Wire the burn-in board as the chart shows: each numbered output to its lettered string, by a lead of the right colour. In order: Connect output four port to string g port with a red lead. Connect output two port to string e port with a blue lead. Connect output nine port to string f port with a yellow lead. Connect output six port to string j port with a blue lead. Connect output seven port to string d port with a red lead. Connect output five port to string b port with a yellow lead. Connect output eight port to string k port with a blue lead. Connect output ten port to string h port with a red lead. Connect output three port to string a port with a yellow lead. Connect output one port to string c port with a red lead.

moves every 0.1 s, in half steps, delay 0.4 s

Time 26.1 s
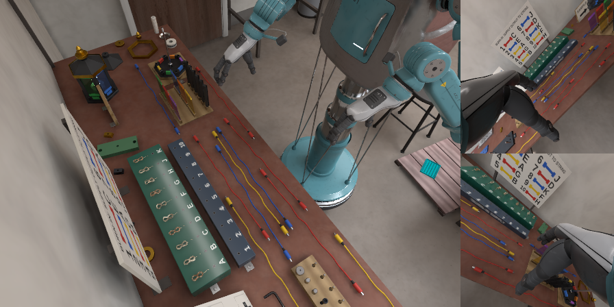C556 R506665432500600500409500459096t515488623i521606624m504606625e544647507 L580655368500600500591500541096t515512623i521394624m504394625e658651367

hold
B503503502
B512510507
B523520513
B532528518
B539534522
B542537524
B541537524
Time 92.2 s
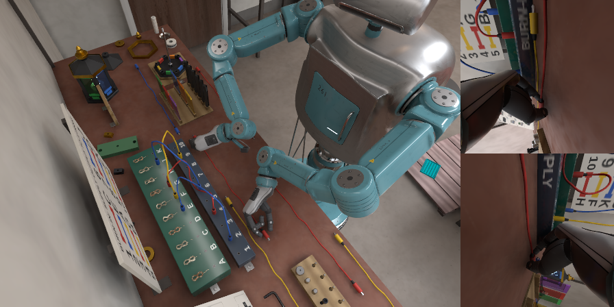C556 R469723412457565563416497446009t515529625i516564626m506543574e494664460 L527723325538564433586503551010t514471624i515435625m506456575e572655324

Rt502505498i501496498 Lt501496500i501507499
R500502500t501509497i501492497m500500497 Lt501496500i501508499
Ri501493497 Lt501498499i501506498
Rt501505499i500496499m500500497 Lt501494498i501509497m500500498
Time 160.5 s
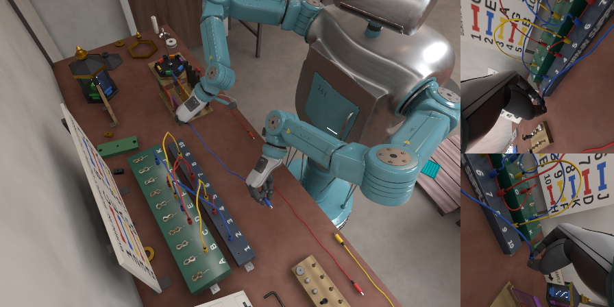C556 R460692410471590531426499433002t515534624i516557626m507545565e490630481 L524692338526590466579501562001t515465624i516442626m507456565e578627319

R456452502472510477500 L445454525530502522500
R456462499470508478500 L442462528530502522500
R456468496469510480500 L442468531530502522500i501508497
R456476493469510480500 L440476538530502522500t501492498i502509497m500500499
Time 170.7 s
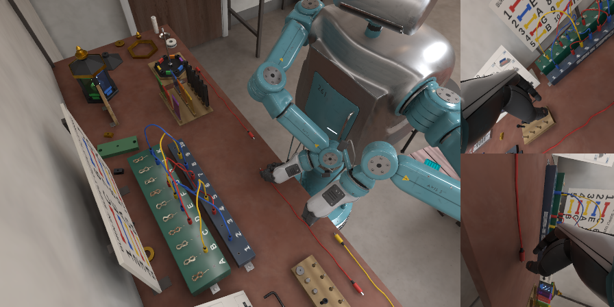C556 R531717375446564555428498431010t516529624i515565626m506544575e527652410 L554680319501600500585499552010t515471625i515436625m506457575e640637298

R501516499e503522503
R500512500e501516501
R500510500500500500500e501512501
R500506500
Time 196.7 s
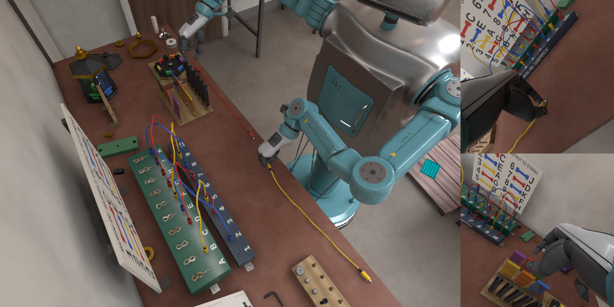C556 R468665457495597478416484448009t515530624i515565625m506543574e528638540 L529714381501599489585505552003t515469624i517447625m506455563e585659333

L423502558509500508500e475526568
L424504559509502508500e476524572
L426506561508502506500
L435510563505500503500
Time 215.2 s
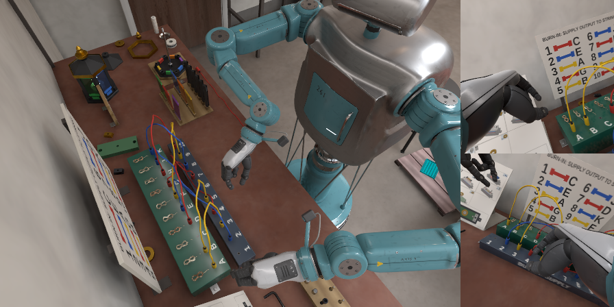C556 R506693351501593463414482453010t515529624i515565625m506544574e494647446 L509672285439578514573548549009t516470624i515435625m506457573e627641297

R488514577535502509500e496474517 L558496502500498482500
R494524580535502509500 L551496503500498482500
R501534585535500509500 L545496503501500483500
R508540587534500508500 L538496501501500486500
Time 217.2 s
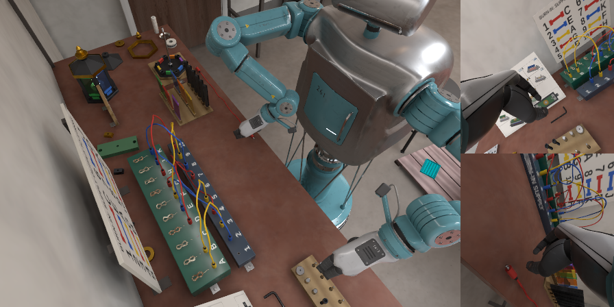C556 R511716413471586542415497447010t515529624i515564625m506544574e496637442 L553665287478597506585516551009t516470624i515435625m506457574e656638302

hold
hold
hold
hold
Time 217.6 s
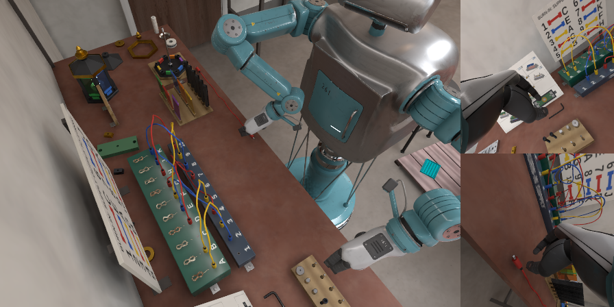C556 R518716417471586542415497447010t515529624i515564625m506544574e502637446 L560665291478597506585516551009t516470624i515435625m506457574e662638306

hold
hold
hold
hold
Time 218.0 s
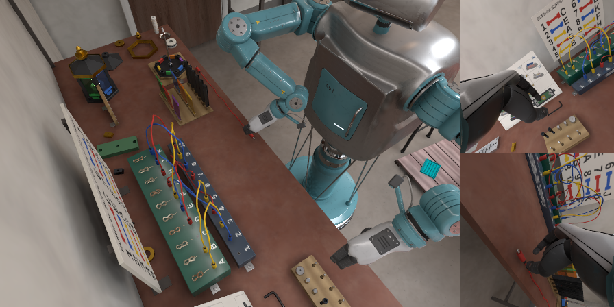C556 R519716418472586542415498447010t515529624i515564625m506544574e504637448 L561665292478597506585516551009t516470624i515435625m506457574e664638307

hold
hold
R501510499
R504520499499500501500
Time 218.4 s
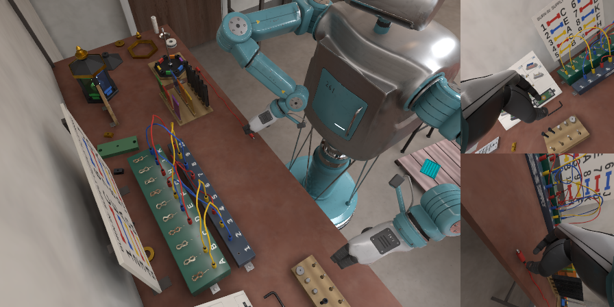C556 R519716418471586542415497447010t515529624i515564625m506544574e504637448 L562665292478597506585516551009t516470624i515435625m506457574e664638307

R504524499
R501524499
R500520500
R499516501
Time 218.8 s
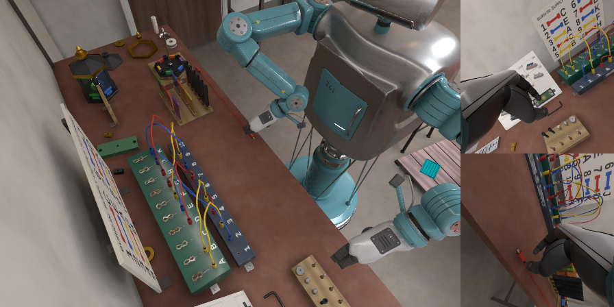C556 R520716418471586542415497447010t515529624i515564625m506544574e504637447 L562665292478597506585516551009t516470624i515435625m506457574e664638307

R500512500
R500508500
R500504500
hold
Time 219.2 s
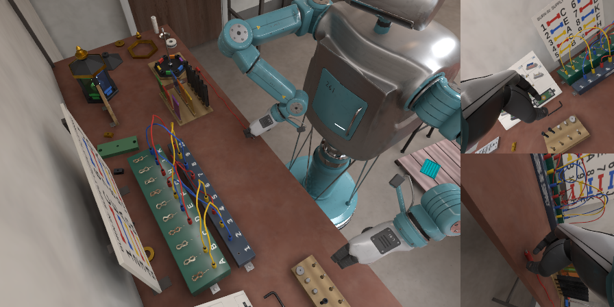C556 R520721418471586541415497447010t515529624i515564625m506544574e504641446 L562665292478597506585516551009t516470624i515435625m506457574e664638307

Rt501500501
hold
Rt501501501i500497500
Rt501505500i500495500
Rt501506500
Rt501506500i500495500
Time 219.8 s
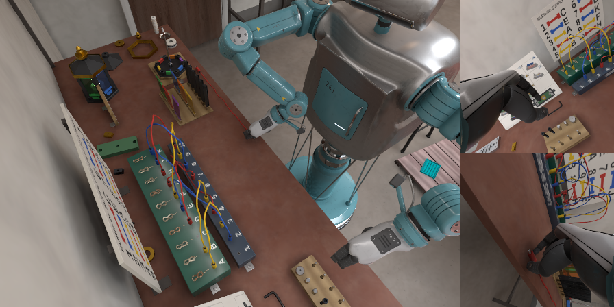C556 R520723418471586541415497447010t514529624i515564625m506544574e505642446 L562665292478597506585516551009t516470624i515435625m506457574e664638307

Rt502506500i501495500
Rt502506500i501495500
Rt502504499i501497499
Rt502507497i501494497m500500499
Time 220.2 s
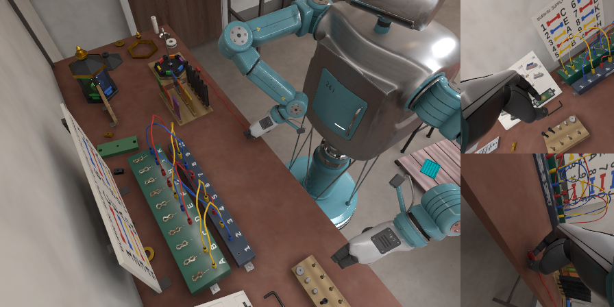C556 R520723418471586541415497447004t514532625i516560625m506544574e505642446 L562665292478597506585516551009t516470624i515435625m506457574e664638307

Rt502511496i501490496m500500497
hold
Ri501491497m500500497
Rm500500497
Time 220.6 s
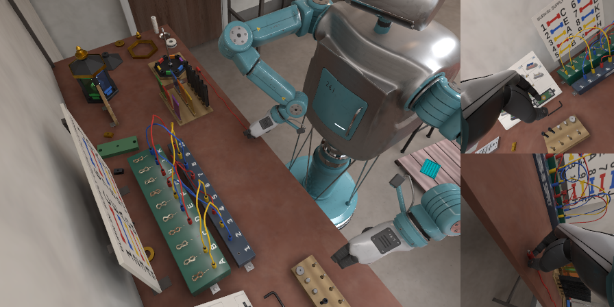C556 R520723418471586541415497447002t514534625i516558626m506544574e505642446 L562665292478597506585516551009t516470624i515435625m506457574e664638307

hold
Rm500500497
hold
R500498500t503511497i502490497m500500497
R503484495t503512496i502489496m500500497
R506466486499502499500t502510497i501491497m500500497
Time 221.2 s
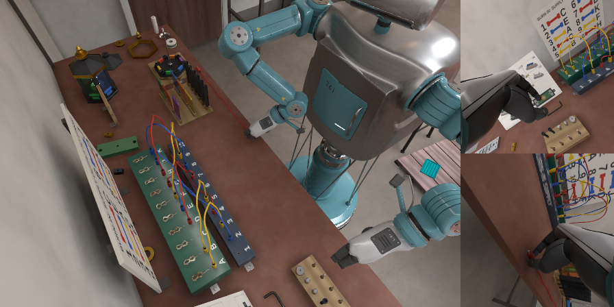C556 R520723418471586541415497447001t513535624i516557625m506544568e505642446 L562665292478597506585516551009t516470624i515435625m506457574e664638307

R515454468494500500500t501507498i500494498m500500497e506472489
R519448449490500498500t501506499i500496499m500500499e512470481
R522454429485500495500e516476475
R524466419481500493500m500500501e516486473
R525476414478498493500i501494498e517494471
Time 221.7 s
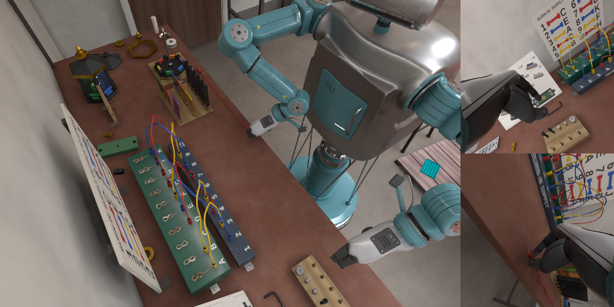C556 R521718416472587540415497448001t514535624i516557625m506544565e505640446 L562665292478597506585516551009t516470624i515435625m506457574e664638307

R522480411478498493500t501506498m500500501e517500471
R519486410478498490500t501507497i501492497e519504473
R518494409478498490500t501509497i501491497m500500499e519508473
R514498407478498490500t501510497e519516473
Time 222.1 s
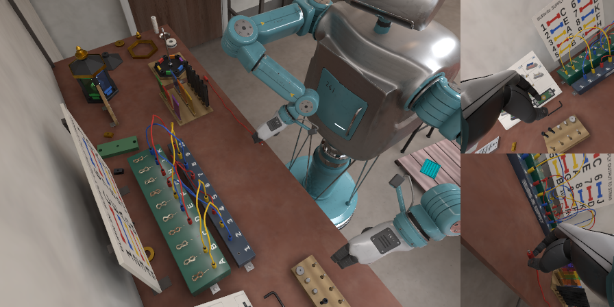C556 R526710400475592530415494448001t514535625i516558626m506544565e508636441 L562665292478597506585516551009t516470624i515435625m506457574e664638307

R514502407479498489500t502511497i502490497m500501498e512544481
R511504407481498488500t502512496i502489496e511572485
R510508408481498488500e516584485
R508512407481498488500e525584483
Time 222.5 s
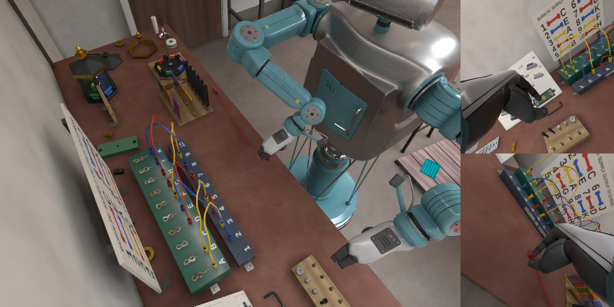C556 R531707380481597515415491448001t514535624i516557625m506544565e512636434 L562665292478597506585516551009t516470624i515435625m506457574e664638307

R508514407481498488500e535576479
R511518410484498488500e543554473
R515524412485498489500e547532466
R521532422489500491500e553520461
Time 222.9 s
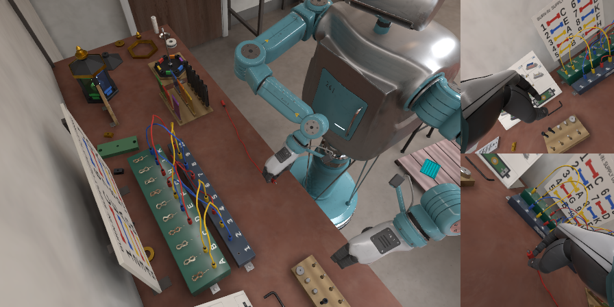C556 R534708359490599502415492449001t514535624i516557625m506545563e515649430 L562665292478597506585516551009t516470624i515435625m506457574e664638307

R523538436495500494500e556520464
R519538459e548526476
R514534477499498499500e533532489
R508522491e516522497
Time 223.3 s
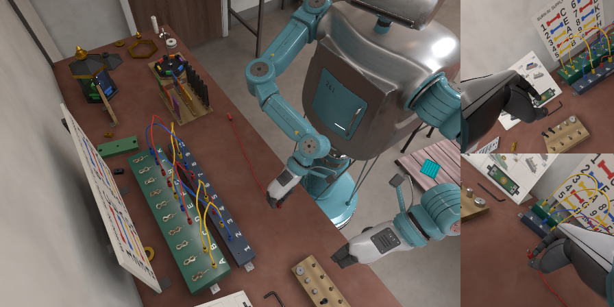C556 R537713340499600491414495449001t514535624i516557625m506545563e524660424 L562665292478597506585516551009t516470624i515435625m506457574e664638307

Rt501508498i501492498m500500499e506510500
Rt501505499i501495499m500499500
Rm500499501
Rm500499502
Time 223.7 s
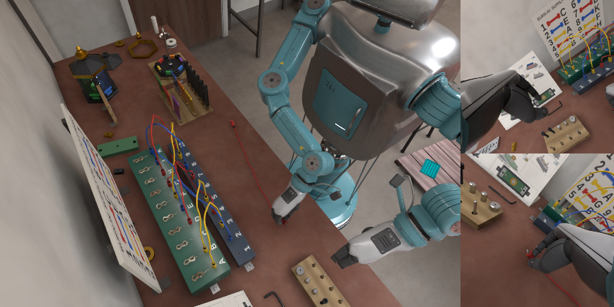C556 R541720332502600491414497448001t514535624i516557625m506545563e535665418 L562665292478597506585516551009t516470624i515435625m506457574e664638307

Ri500495498m500500502
hold
hold
hold
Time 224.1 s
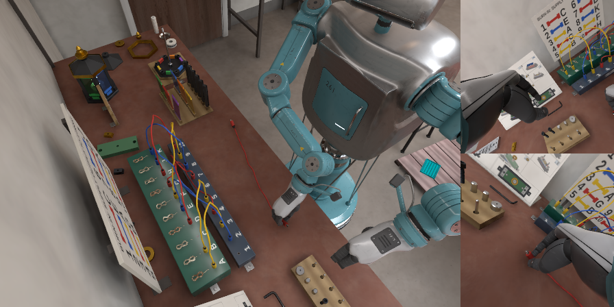C556 R541720332502600490415496448001t514535625i516557626m506544564e535666418 L562665292478597506585516551009t516470624i515435625m506457574e664638307

R499486501t501504499i501496499m500500501
R497468503t500501500i500499500m500500501
R492446512t500499500i500501500m500500499
R487432525501500501500t500499500i500501500m500500499 L499500501499500499500
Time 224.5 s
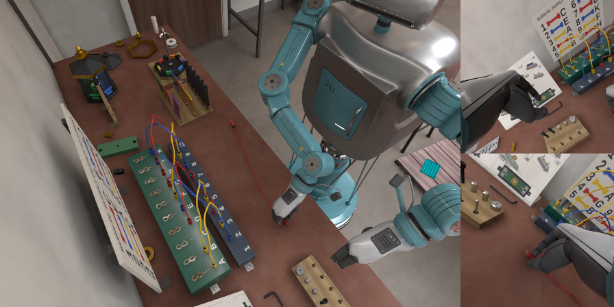C556 R541720332502600490415496448001t514535625i516558625m506545565e535666418 L562665292478597506585516551009t516470624i515435625m506457574e664638307

R473434548508502503500t500498500i500502500e452466524 L494504511493498495500
R462446569514502506500t500497500i499503500e443462532 L489508521488498492500
R454460581518500508500t500495500i499505500m500500502e440454538 L484510525485498492500
R452470588522500510500t501496500e445454541 L483512526484496491500
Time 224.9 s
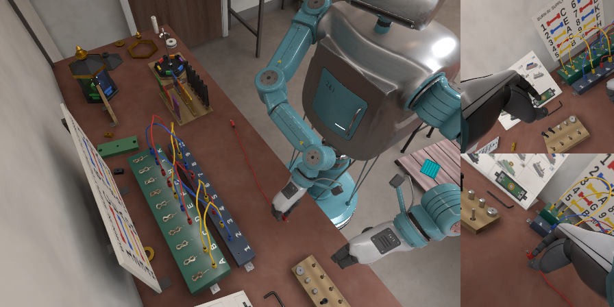C556 R540712334502600490415496448003t514534625i516559626m507545565e533664419 L562665292478597506585516551009t516470624i515435625m506457574e664638307

R451476589522500510500t501498500m500497505 L483512529482496489500
R452482591523500511500m500498505 L484514530482496489500
R454486592525502510500i500501500m500500503e461476546 L483516532481496488500
R456488592525502510500m500500502e463452546 L482520534480496486500
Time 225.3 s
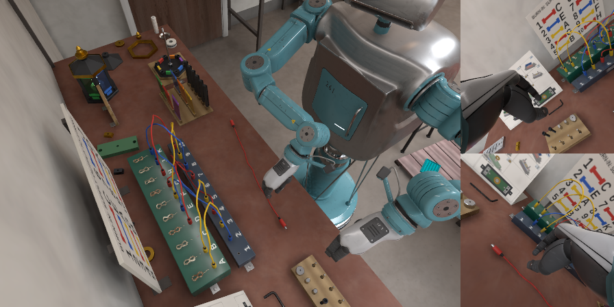C556 R531701349496600500414497448008t514530625i515562626m507544566e521656425 L559667296483598496585517551009t516470624i515435625m506457574e661637306

R461492594525500513500m500500502e468432545 L482524537480496486500
R467496599525500513500m500500502e473432545 L483530544478496485500
R476502602525502513500m500500502e479440543 L484536549477496483500
R481506602526502514500m500501502e487442536 L484542554477496483500
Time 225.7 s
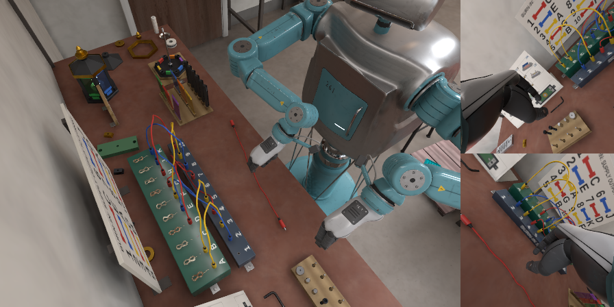C556 R521697368488598516414498448010t515529625i515564626m507543570e511650436 L556670302492598482584516551009t516470624i515435625m506457574e653635304

R490512603526502514500e494444527 L485550559477496480500
R501516603526502514500e502444514 L488558564477496477500
R511522603525502516500e509458498 L489566569476496476500
R515526601523502514500e506486495 L489570572476496476500e364518543
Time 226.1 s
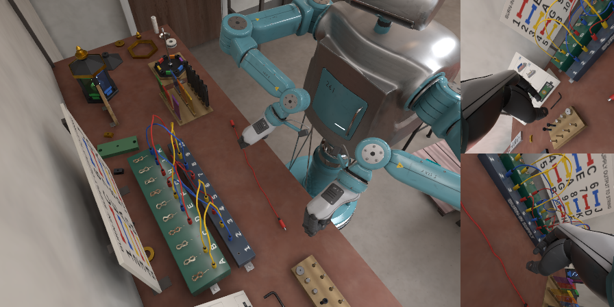C556 R514696390479593531415498448010t515529625i515565626m507543573e505637445 L553677311504594467585515551009t516470624i515435625m506457574e638632302

R518532599523502514500e503508489 L490576573476498476500e362508564
R520536597525502516500e511506474 L492578572476498476500e362498586
R516546587525502516500e515522463 L494582562477498477500e374502596
R510550571522502513500e510542467 L494580548478498482500e400520592
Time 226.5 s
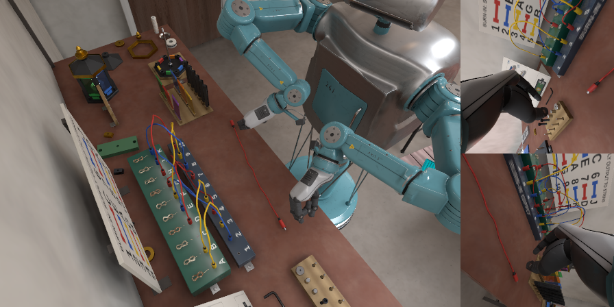C556 R515700412469583547415497448010t515529625i515565626m507543574e505626449 L551690324520585451585510552009t516470624i515435625m506457574e613632306

R504552547516502509500e506550473 L496568528484500488500e437536564
R499546523511500506500 L497552511491500492500
R497530505 L500530500496500496500
L500510500
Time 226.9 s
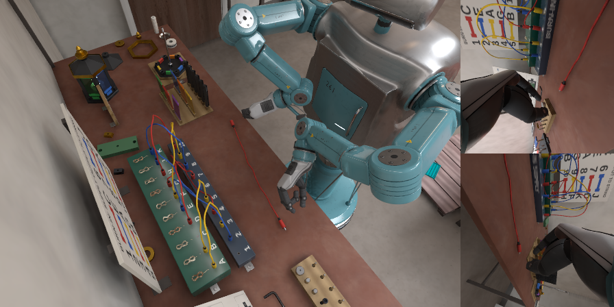C556 R518707432461570560415496448010t515529625i515565626m507543574e507628444 L550706337534570438585505552009t516470624i515435625m506457574e584633322

hold
hold
B501500500
B509500500
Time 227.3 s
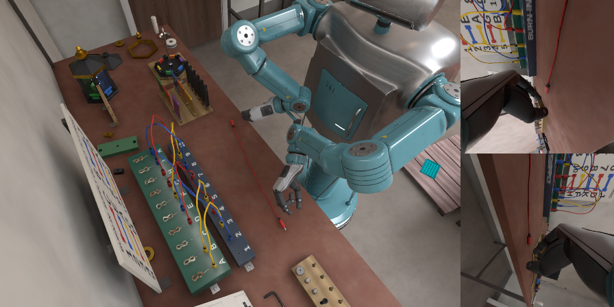C556 R517715437458564564415496448010t515529625i515565626m507543574e508637440 L549715339538564433585504552009t516470624i515435625m506457574e575640332

R500500500 B522500500
B529500500
B525500500
B512500500
hold
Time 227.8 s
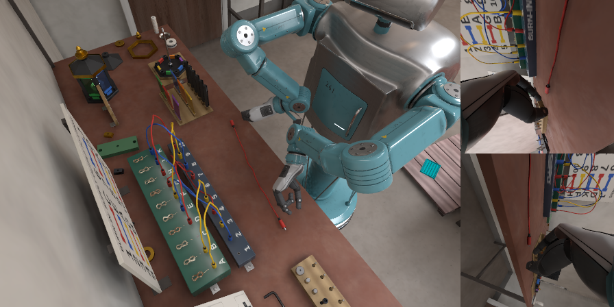C556 R517715437458565564415496448010t515529625i515565626m507543574e507637439 L549715339538564433585504552009t516470624i515435625m506457574e574640331

hold
hold
hold
hold
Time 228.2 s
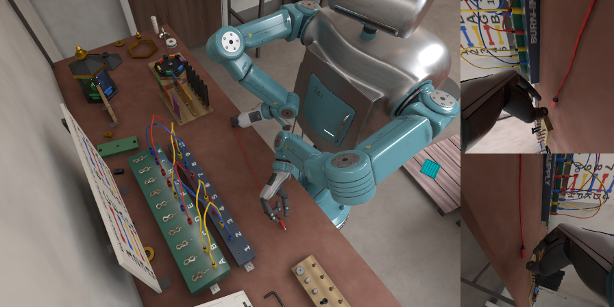C556 R507715431459565564415497448010t515529625i515565626m507543574e498637434 L539715333538564433585503552009t516470624i515435625m506457574e566640325

hold
R487496498500510500500 L500496500500506500500
R475492493500522500500 L501494499500514500500
R469496493500528500500 L501498499500516500500
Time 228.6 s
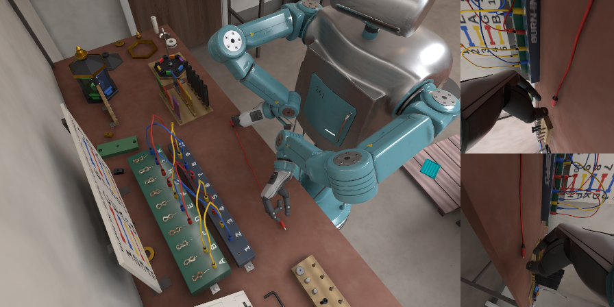C556 R508715431458565564415496448010t515529625i515565626m507543574e499637434 L540715334538564433585503552009t516470624i515435625m506457574e566640326

R473504494501524501500 L501502499500514500500
R483504496500514500500 L501504499500510500500
hold
R500500500500500500500 L500500500
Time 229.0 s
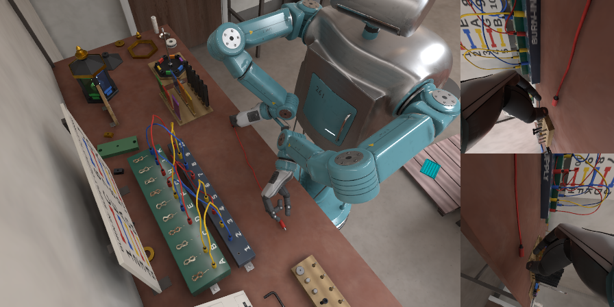C556 R506714431463565567411496455010t515529625i515565626m507543574e498636436 L540714334535564431588503548009t516470624i515435625m506457574e567639325

hold
hold
hold
R500514500500502500500 L500516500
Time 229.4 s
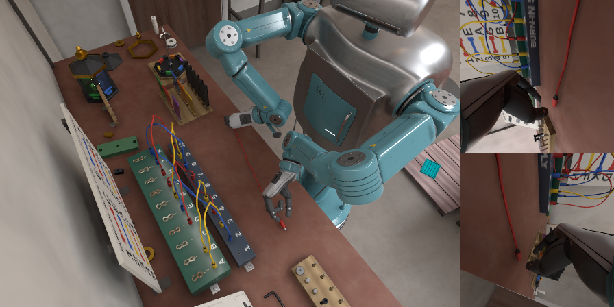C556 R502715430472564571406496466010t515529625i515565626m507543574e496636438 L540715333529564429591504541009t516470624i515435625m506457574e567638324

R500528500 L499530499
R499532499500502500500 L499532499
R500526500 L500524500
R500520500 L501520501
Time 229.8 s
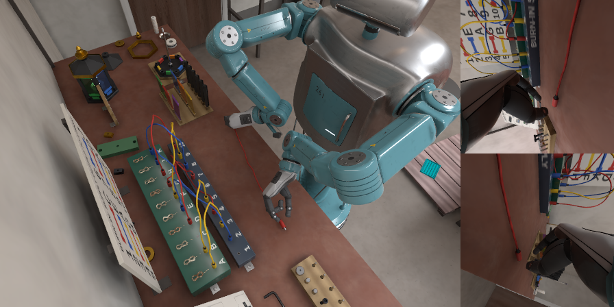C556 R502715430471564571406496466010t515529625i515565626m507543574e496636438 L540715333529564429591504541009t516470624i515435625m506457574e567638324

R500516500 L500516500
R500512500 L500512500
R500508500 L500508500
L500506500
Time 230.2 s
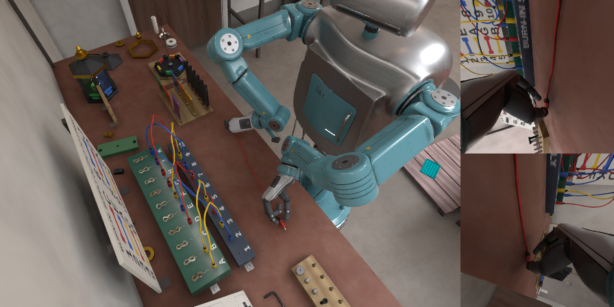C556 R502721430472564572406496467010t515529625i515565626m507543574e497641437 L540721333530564429591504541009t516470624i515435625m506457574e567643325

R500502500
Lt501501501
hold
Rt501504500i500496500 Lt501499501i500501501
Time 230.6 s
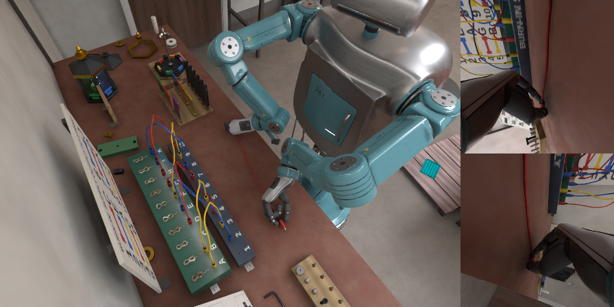C556 R502723430472564572406496467010t514529625i515565626m507543574e497643436 L540723333530564429591504541009t515470624i515435625m506457574e566645326

Rt501506500i500494500 Lt501496500i500503500
Rt501506500 Lt501495500i500504500
Rt501506500i501494500 Lt501494500i500506500
Rt502506500i501494500 Lt502495500
Rt502503499i501497499 Lt502495500i501506500
Rt502507497i501493497m499500499 Lt502499499i501503499
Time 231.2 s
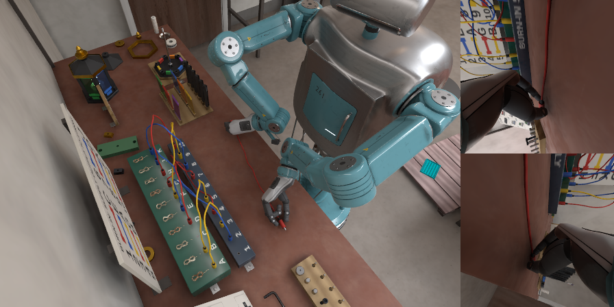C556 R502723430472564572406496467006t514531625i515562626m507543574e497643436 L540723333530564429591503541008t514470625i515436626m506457574e566645326

Rt502510496i502490496m500500497 Lt502495498i501507498m500500499
R500502500t501509497i501492497 Lt502491497i502510496m500500497
Rt501506499i501495499m500500497 Lt502490497i502511496
Rt501506498i501494498m500500497 Lm500500497
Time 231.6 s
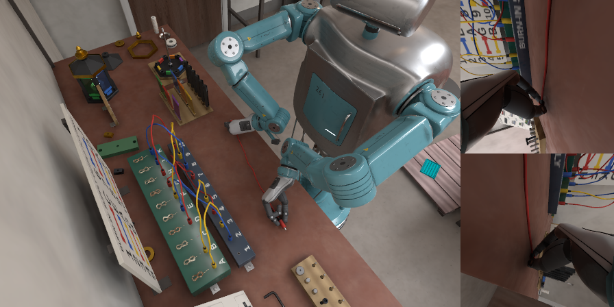C556 R502723430472564572406496467002t514534625i516558627m507543574e497643436 L540723333529564429591504541002t514465625i515440626m506457574e566645326

Rt501507498i501493498m500500497 Lm500500497
Rt501508497i501492497m500500497 Lm500500497
Rt502509497i502491497m500500497 Lm500500497
Rt502510497m500500497
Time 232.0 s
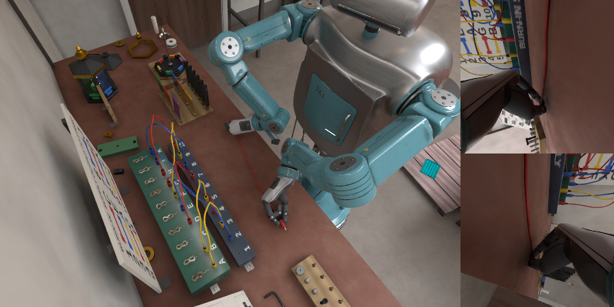C556 R502723430472564572406496467001t514535624i516558626m507544571e497644436 L540723333529564429591504541000t514464624i516441625m506456572e566645326

Rm500500497 Lm500500497
R497494497499500499500t502511497i502489496m500500497 L497494500503500500500t502489497i502511497m500500497
R489478491496500496500t502512497i502488496m500501498 L493478498507500502500t502488496i502512496m500500497e506474492
R478456482490500495500t501510497i501490496m500501498 L488456495511500503500t501490497i501510497m500500497e517454480
R471436470483500493500t501506498i500494498 L485440489517500504500t501494498i501507498m500499498e532442466
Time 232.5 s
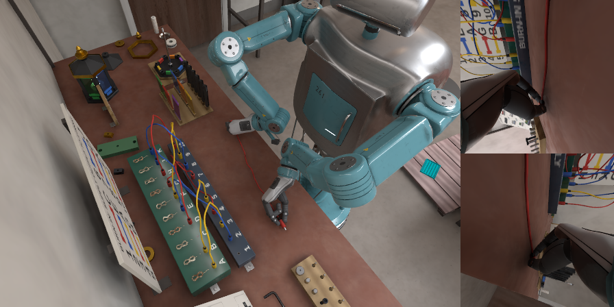C556 R502723430472564572406496467001t514535624i516558626m507544566e497644436 L540723333529564429591504541000t514464624i516441625m507456568e566645326

R468422461478498493500t501505498i500495498m500500501e490420543 L484432482521498505500t501495499i501505498m500499500e546438456
R470414454473496494500t501505499 L485432474524498508500i501506498e560444450
R475410450469496495500m500500502 L486432469525498510500t501493498i501507498e571446447
R476410449468496497500 L489436467526496511500t501493498i500506498e576452451
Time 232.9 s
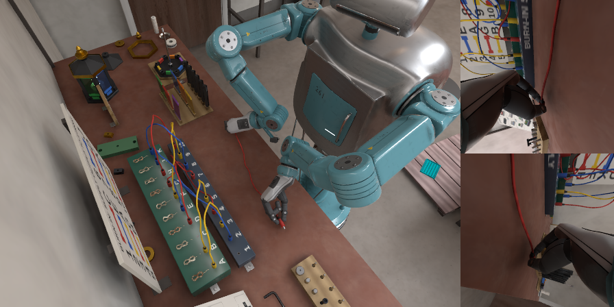C556 R500719428474567569406497467001t514535624i517558625m507545564e496638439 L538719333528568432591503541000t514464624i516442626m507456564e568640323

R476412449468494497500 L489436467526496511500t501492498i501507498
R476414449468494497500 L489438464526496511500t501494498i501506498
R476414449466494495500 L491440463526496511500m500500501
R476414446466494495500 L491442463528496513500
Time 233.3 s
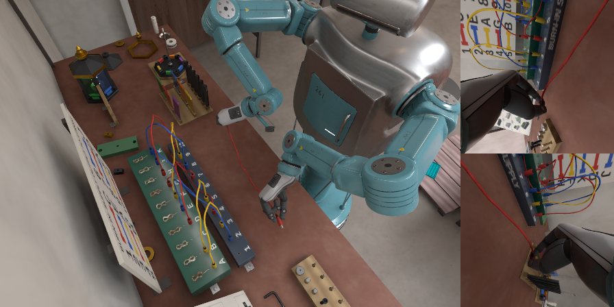C556 R494702418476580554406495466002t514534624i516558625m507545564e494622449 L535705328525580445590501543002t514465624i516441626m507455564e580628313

R476416443466492495500e506476537 L491444463526496514500t501495499m500501501
R475422439468492497500e507476529 L489446461526496514500
R473428436468492497500t501506498m500499501 L489450461529496514500
R470434430466490495500 L489454461529496514500
